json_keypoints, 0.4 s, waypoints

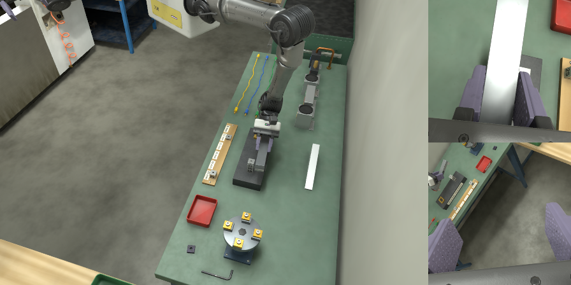R 593 -13 600, 4 79 -61, 94 -24 -25, 94. L 157 635 143, 65 42 -63, 55 -84 0, 32. Base. Camera 849 1121 1026, -47 -51 -72, -73 68 -1
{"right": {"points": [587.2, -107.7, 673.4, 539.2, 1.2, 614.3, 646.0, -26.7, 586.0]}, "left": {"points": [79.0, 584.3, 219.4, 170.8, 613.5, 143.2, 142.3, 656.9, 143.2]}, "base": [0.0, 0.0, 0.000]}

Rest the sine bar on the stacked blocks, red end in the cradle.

{"right": {"points": [587.2, -107.2, 673.3, 539.2, 1.7, 614.2, 646.1, -26.2, 585.9]}, "left": {"points": [31.7, 526.3, 193.8, 127.2, 557.3, 125.0, 107.2, 592.4, 125.0]}, "base": [0.0, -0.2, 0.000]}
